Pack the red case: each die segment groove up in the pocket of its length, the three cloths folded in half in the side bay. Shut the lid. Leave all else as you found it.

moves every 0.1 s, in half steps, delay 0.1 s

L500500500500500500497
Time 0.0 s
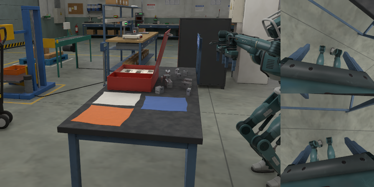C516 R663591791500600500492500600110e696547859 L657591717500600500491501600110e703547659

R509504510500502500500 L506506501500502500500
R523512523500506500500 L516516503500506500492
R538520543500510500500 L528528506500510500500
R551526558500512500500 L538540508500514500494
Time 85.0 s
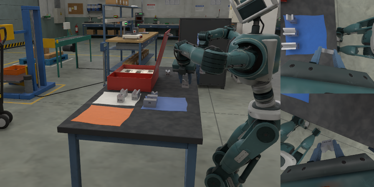C516 R601586684500600500457500590036e655529737 L560585597520588543591500459035e568540501

B497508500
B495510500
B494513500
B492517500
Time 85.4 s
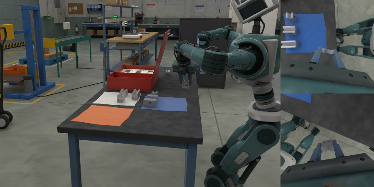C516 R601586682500600500457500590036e655529734 L560585594520588543591500459035e568540497

B491520500
B490522500
B489525500
B488527500
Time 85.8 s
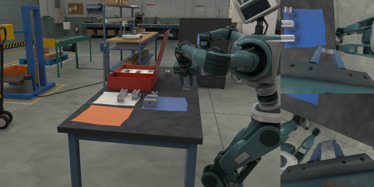C516 R601586672500600500457500590036e655529725 L560585585520588543591500459035e568540488

B487529500
B486531501
B484534501
B484535500
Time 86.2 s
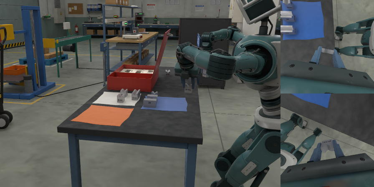C516 R601586659500600500457500590036e655529711 L560585571520588543591500459035e568540475

R501498498 B483536500
B483538500
B482539500
B482539500
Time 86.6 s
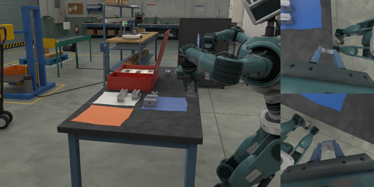C516 R601586644500600500457500590036e655529694 L560585556520588543591500459035e568540458

B482540500
B482540500
B482540500
B482540501
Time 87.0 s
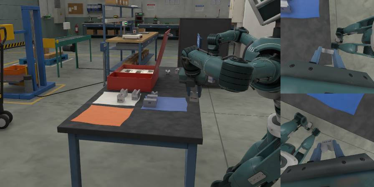C516 R601586623500600500457500590036e655529675 L560585535520588543591500459035e568540439

B482540501
B482539500
B483538500
B483537500
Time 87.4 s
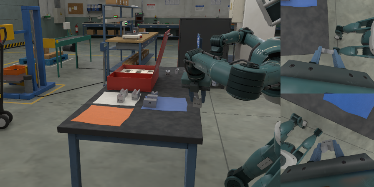C516 R600586604500600500457500590036e655529657 L560585516520588543591500459035e568540420

B484535500
B485534500
B486532500
B486530500
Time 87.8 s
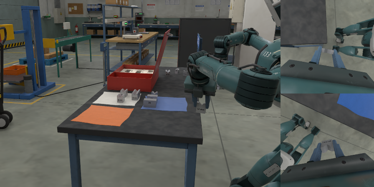C516 R600586587500600500457500590036e654529640 L560585500519588543591500459035e568540403

B487527500
B488525501
B490523501
B491520500
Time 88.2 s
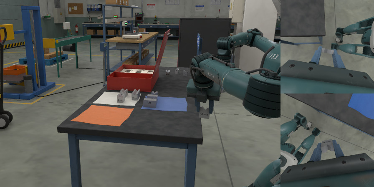C516 R600586574500600500457500590036e654529627 L560585486519588543591500459035e568540390

B492517500
B494514500
B495512500
B496509500
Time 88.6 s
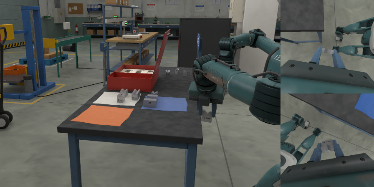C516 R600586565500600500457500590036e654529618 L560585478519588543591500459035e568540382

B498505500
hold
B500501499
B499502498
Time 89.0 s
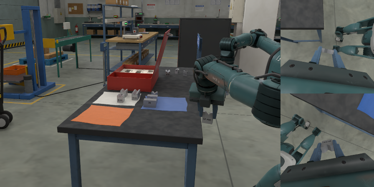C516 R600586563500600500457500590036e654529616 L560585475519588543591500459035e568540379

B499504497
B499505496
B500506495
B500508494
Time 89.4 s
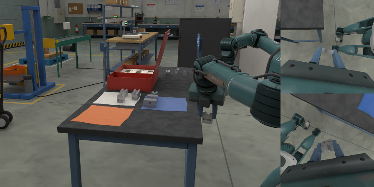C516 R600586562500600500457500591036e655529614 L560585475520588543591500458035e567540378

B499510493
B498511492
B498512490
B499513489
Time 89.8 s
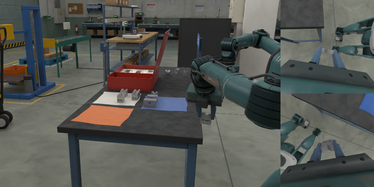C516 R601586559500600500459500591036e656529611 L558585473521588542590500456035e563540376

B499515488
B499516487
B498518486
B498519485
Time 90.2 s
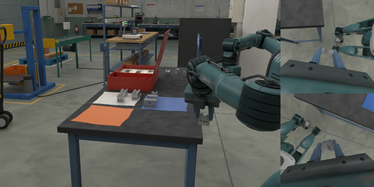C516 R601586556500600500462500593036e659529605 L556585471522588542589500454035e557540374

B498520484
B498521483
B498523482
B498524481
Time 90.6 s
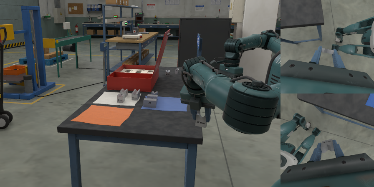C516 R602586550500600500467500594036e662529596 L552585467524588540586500449035e550540371

B498525480
B498526479
B497527478
B497529477
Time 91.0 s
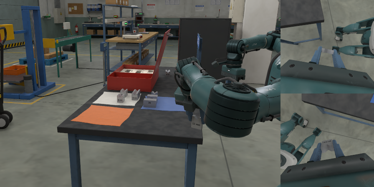C516 R602586543500600500473500596036e665529586 L548585463526588539583500444035e539540367

B497530476
B498531476
B498531475
B497532474
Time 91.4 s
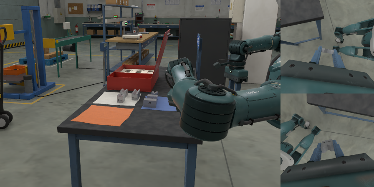C516 R602586535500600500479500598036e667529573 L543585459529588537579500439035e527540363

B497533473
B497535473
B497536472
B497536471
